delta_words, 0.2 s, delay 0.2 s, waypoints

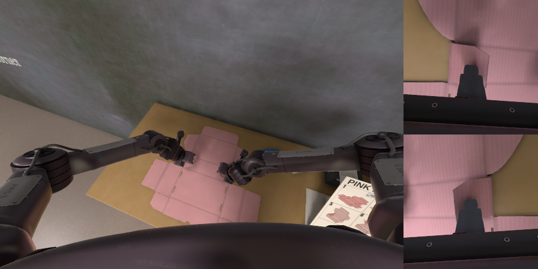R 114 748 298, -11 92 38, 91 25 -33, 0. L -59 749 361, 33 92 22, 91 -24 -33, 0. Base. Camera 802, 0 82 57, 100 0 0

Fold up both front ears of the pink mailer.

R right 45 up 45 near 39 tipnear 3 tipright 1 open 1 L left 58 up 45 tipnear 2 cw 1 tipleft 3 B500500500
